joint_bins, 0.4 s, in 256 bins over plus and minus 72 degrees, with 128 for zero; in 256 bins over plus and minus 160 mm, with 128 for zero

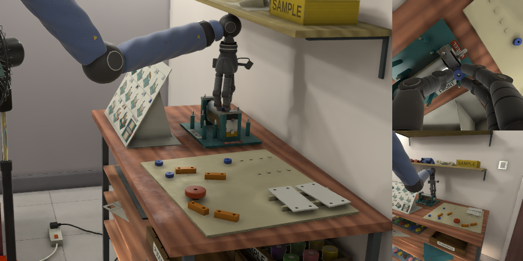R joints 31 19 2 69 47 -109 110, 830 -576 901, -5 -2 -100, -97 -22 5, 12, tips 0 -19 175, 15 15 177, -15 17 177. Torso joints 931. Base. Camera -1007 -1558 1464, 82 49 -30, 52 -85 4

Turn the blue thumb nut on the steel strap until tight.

131 131 121 122 148 123 160 0 128 127 128 128 129 128 128 129 128 128 128 128 128
